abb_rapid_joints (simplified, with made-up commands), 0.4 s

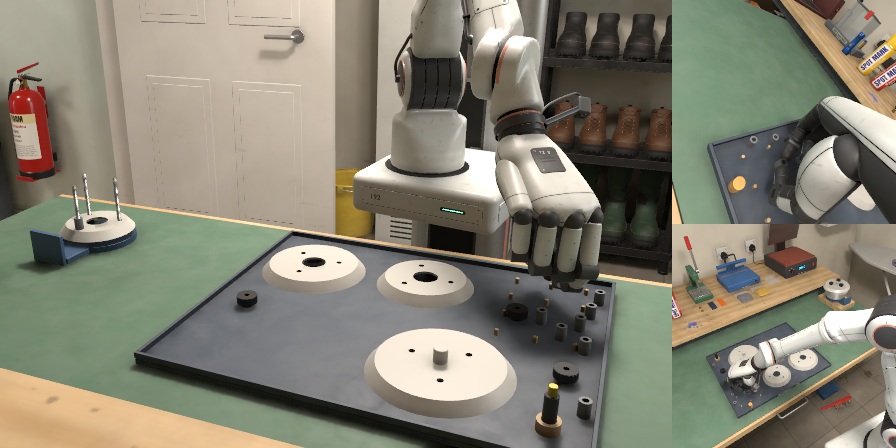R joints -34 13 119 25 14 -40, 515 366 859, 0 0 -100, 72 70 1, 0, tips 24 50 154, 26 79 156, 9 62 101, -14 57 90, -30 56 81. Torso joints 440. Base. Camera 1359 528 1263, -81 -46 -36, -50 87 0
MoveAbsJ [-34.4,13.4,118.6,25.5,14.5,-40.1], v10, fine, tool0;
g_MoveTo 0.0;
Set_thumb [24.4,49.7,154.1];
Set_index [26.0,79.4,156.2];
Set_middle [8.9,61.8,100.6];
Set_ring [-14.0,57.3,90.1];
Set_little [-30.0,56.3,80.7];
Set_torso [440.5];
Set_base [0.0,0.0,0.0];

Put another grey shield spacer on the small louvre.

MoveAbsJ [-28.7,5.1,121.8,14.2,19.8,-30.6], v200, fine, tool0;
g_MoveTo 0.3;
Set_thumb [25.0,53.3,153.5];
Set_index [27.0,76.0,155.7];
Set_middle [8.9,61.8,93.8];
Set_ring [-13.9,58.3,83.7];
Set_little [-29.8,57.8,75.6];
